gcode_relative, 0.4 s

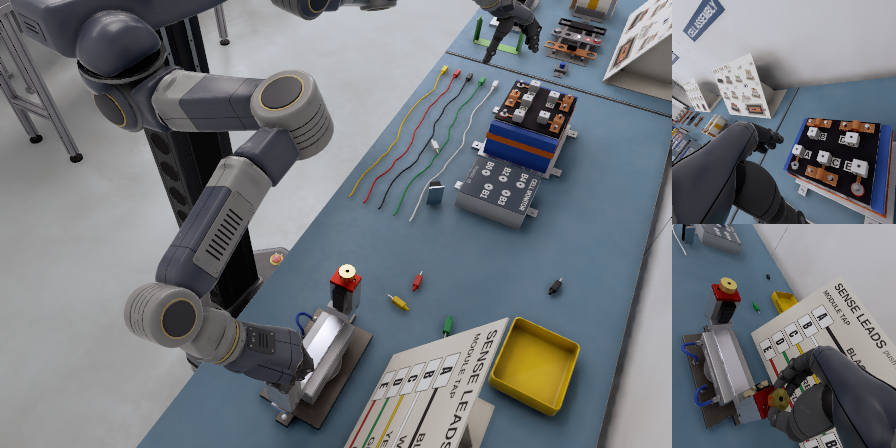R 487 -370 174, 0 -2 -100, 73 68 -1, 19, tips 16 29 124, 23 63 125, 6 63 125, -10 42 56, -22 42 51. L 441 510 231, 8 1 -100, -59 -81 -6, 96, tips 15 12 123, 21 -106 124, 4 -106 125, -13 -107 122, -28 -104 102. Base. Camera 754 -587 902, -38 52 -76, 81 59 -1

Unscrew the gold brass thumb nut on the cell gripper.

T1 G91 G1 X-0.2 Y0.1 Z-0.9 A0.2 B-0.2 C44.0 S4.5
